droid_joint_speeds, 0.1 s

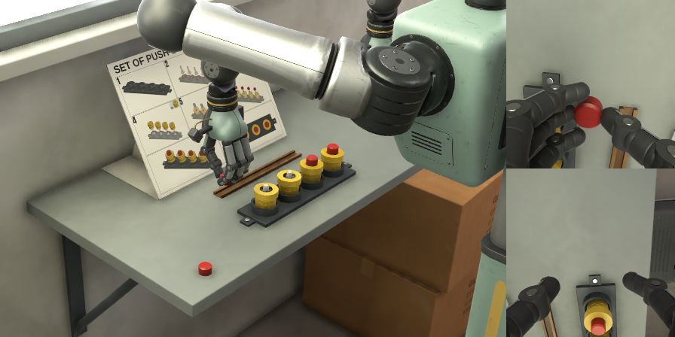R joints 122 52 -121 130 -74 11 -16, 416 -251 154, 1 0 -100, -100 -1 -1, 55, tips 0 -37 145, 23 103 129, 0 36 147, -23 100 131. L joints 107 34 -117 111 -70 11 -15, 473 170 93, -7 0 -100, 100 1 -7, 20, tips 0 17 144, 23 -10 145, 0 -21 148, -23 -11 145. Torso joints 691. Base. Camera -557 1239 942, 58 -65 -49, -73 -68 3

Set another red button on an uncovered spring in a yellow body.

[0.01, 0.00, 0.01, 0.00, -0.01, 0.02, 0.00, 0.56, 0.000, 0.000, 0.000, 0.000, 0.000, 0.000, 0.000, 0.000, 0.000, 0.000, 0.000, 0.000, -0.05, -0.44, 0.22, 0.16, 0.01, 0.00, 0.63, 0.96, 0.000, 0.000, 0.000, 0.000, 0.000, 0.000, 0.000, 0.000, 0.000, 0.000, 0.000, 0.000, -0.007, 0.000, 0.000, 0.00]
